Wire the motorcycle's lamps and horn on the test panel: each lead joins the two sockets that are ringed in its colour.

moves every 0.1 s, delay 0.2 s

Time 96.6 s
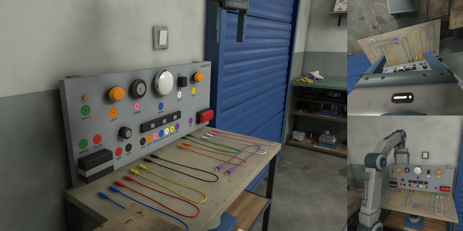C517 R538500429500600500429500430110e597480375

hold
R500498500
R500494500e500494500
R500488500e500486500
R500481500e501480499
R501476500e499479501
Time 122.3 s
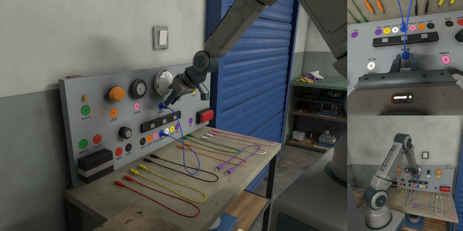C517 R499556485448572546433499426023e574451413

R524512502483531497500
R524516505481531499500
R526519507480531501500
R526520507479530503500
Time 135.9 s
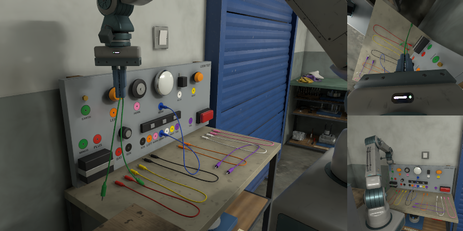C517 R468540414499600500400499498002e544455376

R531539499
R533539499
R535540499
R535539498
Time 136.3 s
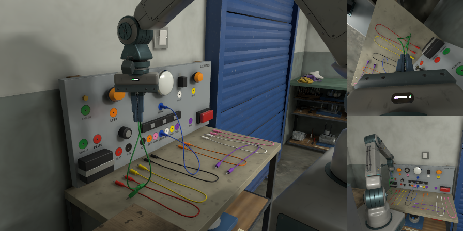C517 R480557414499600500400499499002e546453376

R535539498
R535539499
R535539499
R535539499
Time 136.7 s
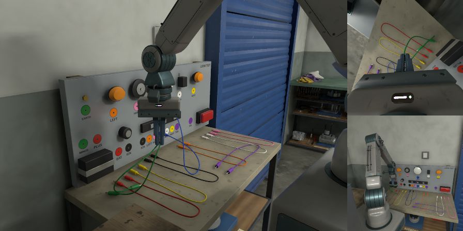C517 R495573414499600500400499499002e547454379

R535538499
R535537499
R532533499
R521520499
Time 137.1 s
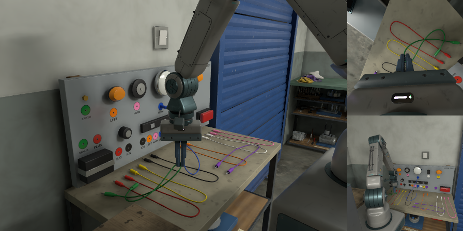C517 R509590414499600500400499499002e545457386

R508507500
hold
hold
R511511499
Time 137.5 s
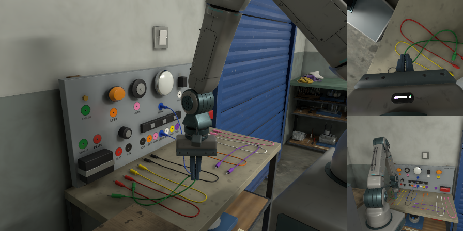C517 R516597413499600500400499499002e544458389

R522521499
R525524499
R522520500
R518516499
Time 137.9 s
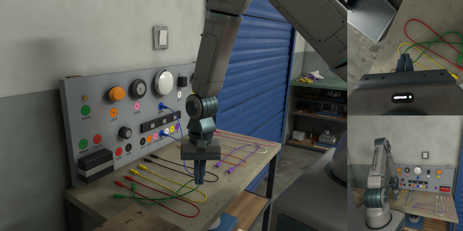C517 R522603413499600500400499499002e543461396

R515512500
R511509500
R508506500500500500528
hold
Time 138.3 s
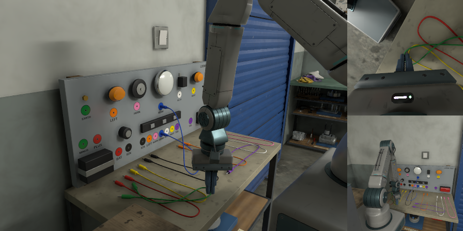C517 R529609413499600500400499499002e543465403

hold
hold
hold
hold
